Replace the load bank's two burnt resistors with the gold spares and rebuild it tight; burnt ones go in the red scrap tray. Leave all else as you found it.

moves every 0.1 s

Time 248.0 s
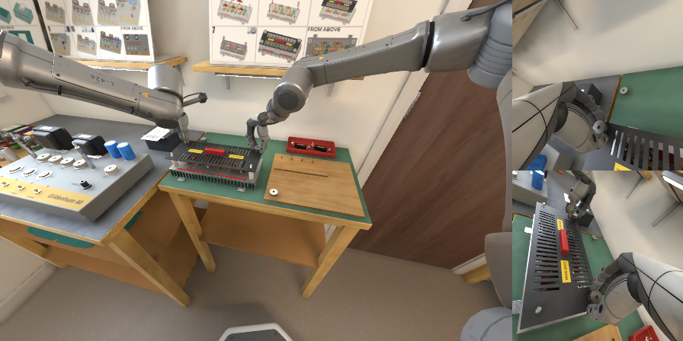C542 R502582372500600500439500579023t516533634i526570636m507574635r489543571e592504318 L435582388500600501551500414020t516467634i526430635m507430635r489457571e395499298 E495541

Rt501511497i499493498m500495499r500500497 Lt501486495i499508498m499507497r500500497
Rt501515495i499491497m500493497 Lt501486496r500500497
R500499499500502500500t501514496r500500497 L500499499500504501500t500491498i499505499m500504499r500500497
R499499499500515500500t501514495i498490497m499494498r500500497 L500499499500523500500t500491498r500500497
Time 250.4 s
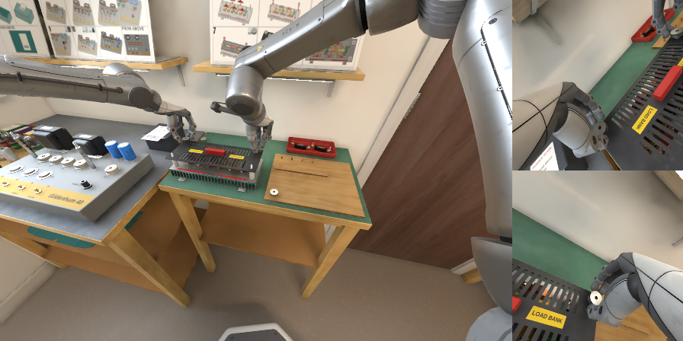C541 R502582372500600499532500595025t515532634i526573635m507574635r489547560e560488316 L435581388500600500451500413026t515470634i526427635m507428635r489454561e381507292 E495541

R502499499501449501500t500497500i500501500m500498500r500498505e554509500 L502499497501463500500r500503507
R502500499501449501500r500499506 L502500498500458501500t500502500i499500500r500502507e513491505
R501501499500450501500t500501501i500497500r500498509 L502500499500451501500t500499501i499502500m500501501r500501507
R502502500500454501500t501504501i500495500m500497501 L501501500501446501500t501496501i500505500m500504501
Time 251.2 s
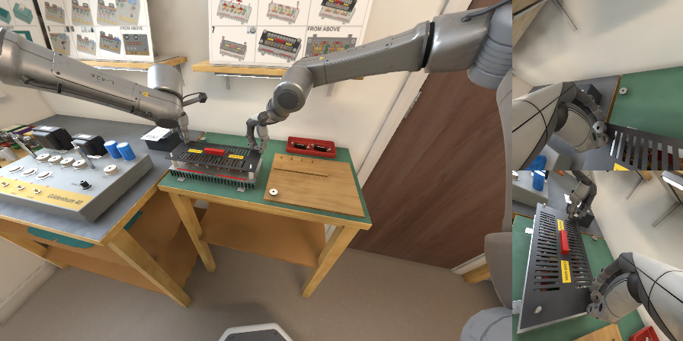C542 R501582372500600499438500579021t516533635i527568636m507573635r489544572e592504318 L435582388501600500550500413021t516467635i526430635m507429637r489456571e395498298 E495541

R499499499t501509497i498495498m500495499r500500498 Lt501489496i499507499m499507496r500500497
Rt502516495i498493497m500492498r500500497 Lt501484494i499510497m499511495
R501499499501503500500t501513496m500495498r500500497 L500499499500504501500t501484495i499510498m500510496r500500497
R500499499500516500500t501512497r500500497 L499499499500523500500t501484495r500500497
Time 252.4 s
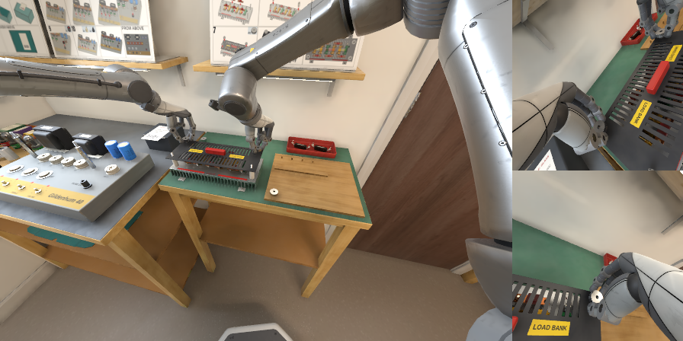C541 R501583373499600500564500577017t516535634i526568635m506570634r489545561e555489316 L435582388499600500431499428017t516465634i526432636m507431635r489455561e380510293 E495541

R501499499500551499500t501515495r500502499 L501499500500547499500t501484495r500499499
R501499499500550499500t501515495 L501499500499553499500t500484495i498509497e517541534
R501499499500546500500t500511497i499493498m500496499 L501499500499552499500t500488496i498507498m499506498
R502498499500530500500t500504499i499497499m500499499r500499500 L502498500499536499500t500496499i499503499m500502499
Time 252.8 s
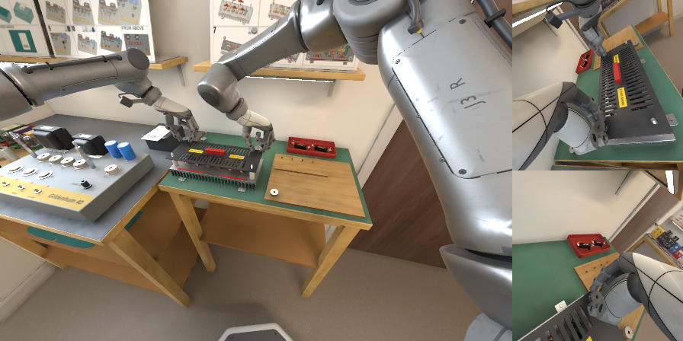C542 R501583373500600501598500520017t516535634i526568635m506570635r489547560e541496319 L434582388500600501401500489018t516466634i526432636m507431635r489454560e384525304 E495541

R502497498500509500500t500499500i499500500m500500499r500499501 L502497499500512499500t500501500i501500500m500499500
R501497497500482500500i500501500m500501500e505492496 L501496498500480500500i500499500
R501496497500461500500t500499500i500501500 L501496498500456501500i500499500m500499500
R501496497500451500500i500501500m500501501 L501496497500448501500t500501500i499499500m500499500e483465471
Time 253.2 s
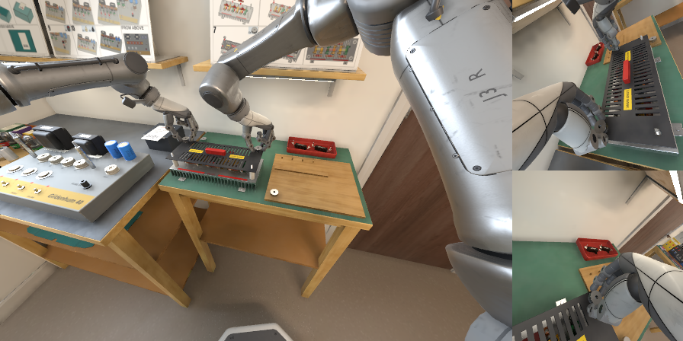C542 R502582372500600500587500549022t516533634i526571636m506572635r489546561e543494318 L434582388499600500410499457022t516467634i527429636m507429635r489454560e381523301 E495541

R502498498500449500500t500497500i500502500m500503500 L502498497500450500500t500503500i499498500m500497500e496459476
R502499500500448500500 L503499499501455499500t499504500i500497500m500496500
R502500500500448501500t500498500i500501499m500501500e547494496 L503499499501460499500
R501499499500448501500t500498500r500499502 L503499498501463500500i500499500m500499500r500502505
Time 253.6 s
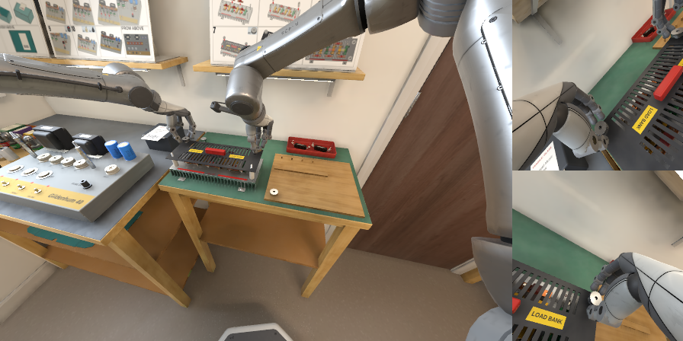C541 R502582372500600500533500594026t515531634i526572635m506574635r489546561e559488315 L435581389500600499451500413029t515471634i527426636m507425636r489454560e382506292 E495541

R502499498500448501500r500498505 L502499497500463500500t500501500m500501500r500503507e511484499
R503500499500449501500t500498500r500498507 L502500498500458500500r500502507e503505506
R502501500500451501500t500501500m501499500r500499508 L501501500501452501500t500498500i499504499m500502500r500501507
R501502500500454501500t501504500i499497500m501496500 L502502501501446501500t501495500i499507499m500505500
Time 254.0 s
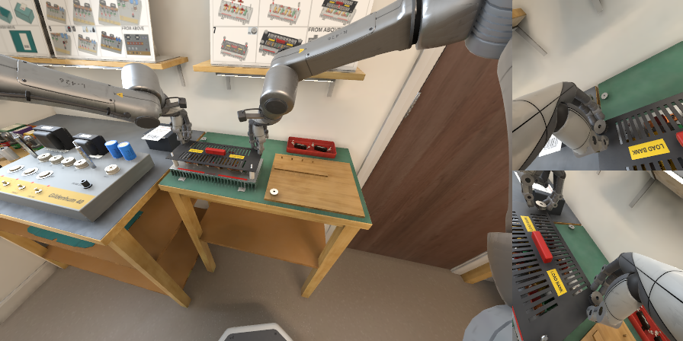C541 R502582372501600499463501593026t515530634i526573635m507573635r489544570e581494316 L435582388500600499511499401026t515470634i526429635m507427636r489457570e385503293 E495541

R502501500500461502500 L503500500501447501500m500505500
R503500501501476502500t501504500i500497500m500499500e525526506 L502499499501465501500t501496500i500499500m500506500
R502499500501490501500t500499500i500497500m500502500 L500499498500485502500t500500499i500501500m500501500
Rt500499500i500501500m499500500 Lt500494498i500503499m499504498r500499499
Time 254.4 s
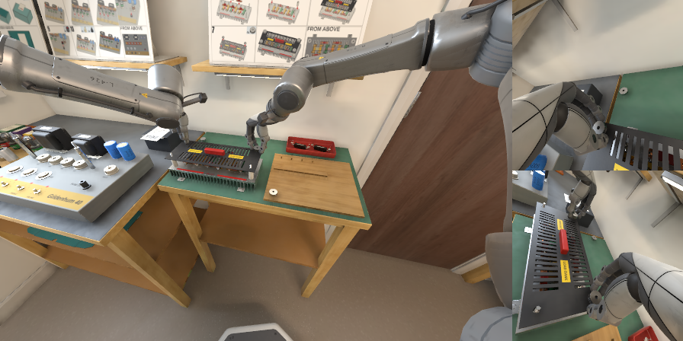C542 R502582372500600500438500578022t516532634i526570635m507572635r489544571e592503318 L435582388500600500551500414021t516468634i526431635m507430636r489457572e393501299 E495541

Rt500505499i499499500m500497500r500500499 Lt501488496i499507498m499507496r500500497
R500500499500503501500t501508498i499498499m500495499r500500497 L500499499500504500500t501489497r500500497e500500501
R500500499500515501500t500507498 L501499499500524500500t501488497i499507498m500506498r500500497e485504492
R499500498500530500500t500508498i500497499m500496498r500500497 L500499498500544500500t500490498i499506499m500505499r500500497
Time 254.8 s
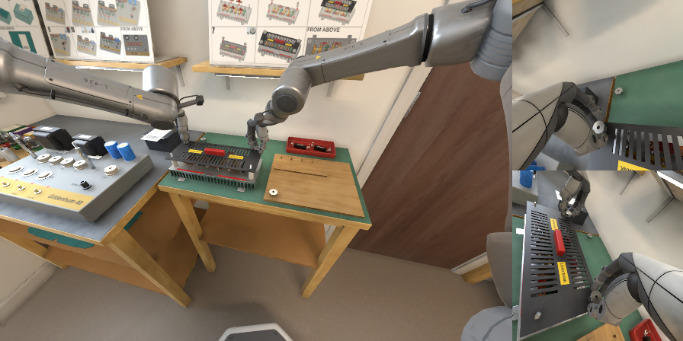C542 R501583372499600500449500586019t516534634i525570635m507570635r489544569e590501317 L435582388499600500531500405018t516466634i526432635m506431635r489457568e391501297 E495541

R498499498500541499500t500509498i500496500m500496499r500500497 L498499498500553499500t500490498i499505499r500500497
R498499499500547499500t501510497i500495499m500494498r500500497 L499500498500553499500t500489497i499507498m500507497r500500497e478511488
R499499499500550500500t501512497i499495499r500500497 L500500499500547499500t500487496i499509497r500499497
R499499499501551499500t501513496i499494498m499492497r500501497e440488500 L500499500500540499500t500486495m500508496r500499497
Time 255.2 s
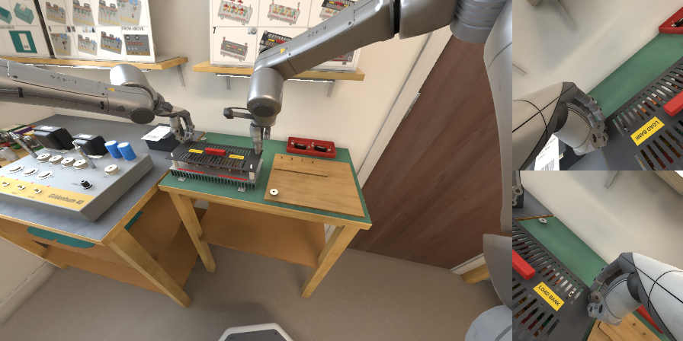C541 R502583372498600500513501599018t516535634i526569635m507569635r489544565e571489315 L435582388499600500462500407018t516466634i526432635m506432635r489456564e382505292 E495541

R499499499500551499500t501515495r500501497 L500499500500537499500t500486495m500508497r500499497
R499499499500552499500t501515495i499494498r500501497 L500499499500538500500t500485496i498508498m500507498
R500499500500552499500t501515495i499493498m500492497e450511507 L500499500500542500500t500485496r500499498
R500499499500552499500t501515495r500501498 L501499500500547500500t500485496
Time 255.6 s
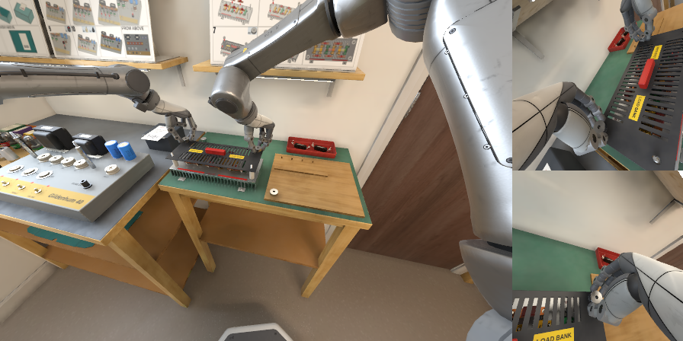C541 R501583373499600500570500571017t516535634i526569635m506569635r489545561e551489316 L434582389499600500424500435018t516466634i526432635m506432635r489455561e379516295 E495541

R500499499500551499500t501515495 L501499500499552499500t500485495r500498499e519540535
R500500499499547500500t501511497i499495499m500494498 L501499500499552499500t500489497i499507498m500505498r500499500
R500499499499530500500t500504499i499498499m500498499 L502498499499536499500t500496499i500502499m500502499
R501498498499509500500t500499500i500500499m500500499r500499501 L502498498499512500500t500501500i500499500m500499500r500501500
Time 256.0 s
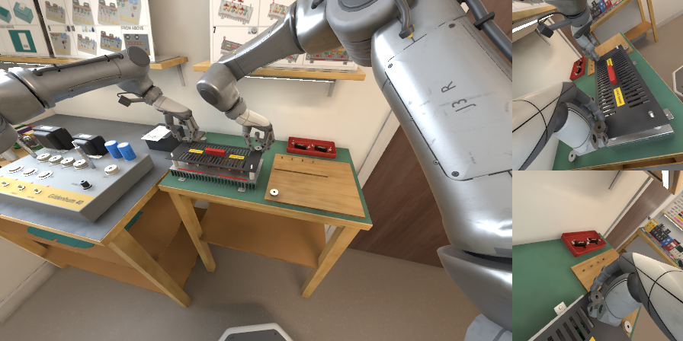C542 R501583372500600500599500516019t516534634i526569635m507570635r489546560e539497319 L435582388501600500400501496019t516467634i526431635m506432635r489454560e386529306 E495541

R501497497500482500500t500499500i500501500m500500499 L501497498499481501500r500501500e492490490
R501497498500461500500t500499500m500501500 L501496498500457502500i500499500m500499500
R501496497500451500500t500499500i500501500 L501496497500447501500t500501500i500499500m500499500
R501497498500449500500t500498500i500502500m500502500e534483492 L501498497501449500500t500503500i500497500m500497500e491462474
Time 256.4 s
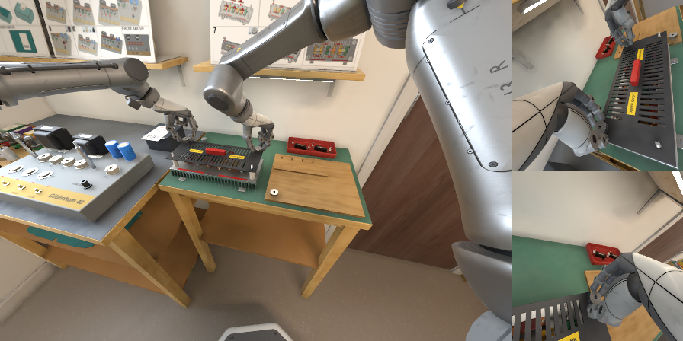C541 R502582372500600500577500564022t516533634i526572635m507572635r489545561e547491317 L435581389500600499418499443023t515468634i526429636m506430635r489455560e380520298 E495541

R502499499500449501500 L502499498501455500500m500496500
R502500499500449501500 L502499498501459500500m500498500r500501501
R502500499500449501500i500499500e550502499 L503499498501462500500t500501500i499500500r500501505
R501500499500449501500t500498500i500499500r500499504 L502499498501462500500t500501500r500501507
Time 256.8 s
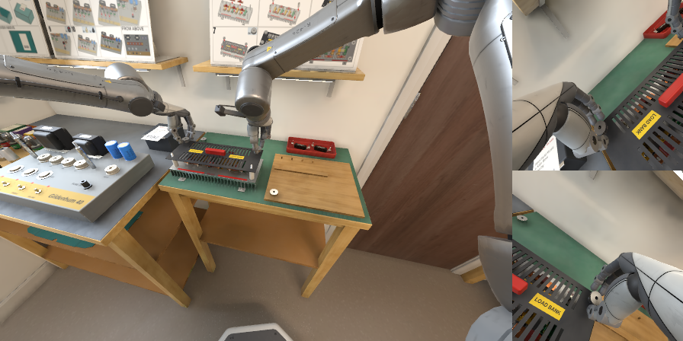C541 R501582372500600500514500599024t515531634i526572635m507573635r489545561e564488315 L435582388500600500462500407027t515470634i526427636m506427635r489456564e382504292 E495541

R502500499500450501500i500501500r500499506 L502500498500457500500r500501506e511494506
R502501499500451501500t500500501i500500501m500499501r500499509 L501501499500452501500t500499500i500502500m500502500r500501506
R502502500500455501500t500503501i500496501m500496501 L501501501501446501500t501496500i500506500m500505500
R503501501500462501500t501504500m500501500 L502500501501447501500e537492524
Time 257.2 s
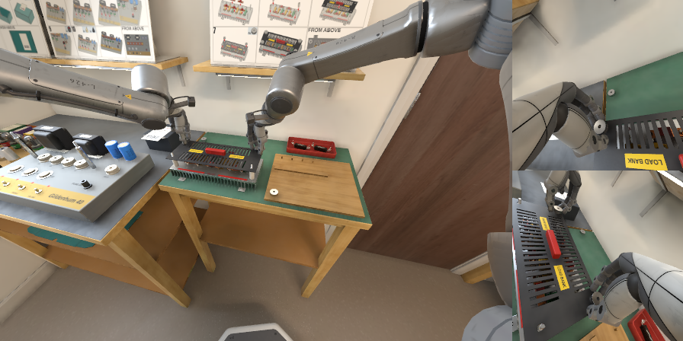C541 R501583372501600500450500587022t515532635i526570636m507571636r489544571e586497317 L435582388501600500531499405022t515468634i526430636m506430635r489457571e388501295 E495541

R503500501500476501500t501505500i500493500 L502499499501465501500t501496501i500500499m500505500
Rt500501500i500493500 L501498498500486502500t499500500i500502500m500501500
Rt500503499i499496499m500497500 L499499498500497501500t500494498i499505499m500505498r500500499
Rt501510497i498494497m500493499r500500498 Lt501488496i499509498m500508496r500500497
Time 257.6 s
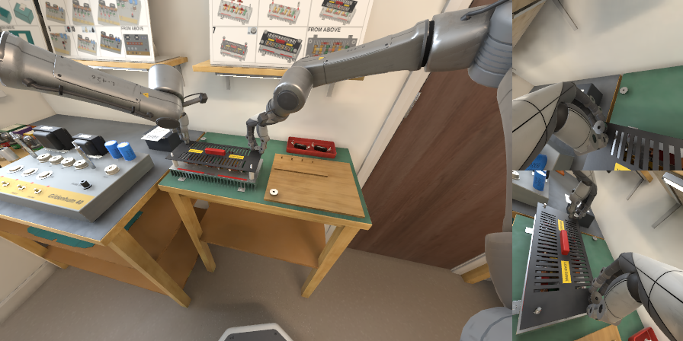C542 R502582372500600500438500578021t515532635i527567637m507573635r489544571e592503318 L435582388500600500550500414020t516468634i526431636m506431636r489457571e395499299 E495541

Rt502517494i498492496m500491497r500500497 Lt501489497
R501499499500503501500t501511497i499495498m500497499r500500497 L501499498500504501500t501487496r500500497
R500499498500515501500t501510497i499494498r500500497 L500499498500523500500t501487496r500500497
R500499498500530500500t501511497i498493498m500497499r500500497e466470494 L500499498499544500500t501487496i498508498m500507497r500500497e470511484
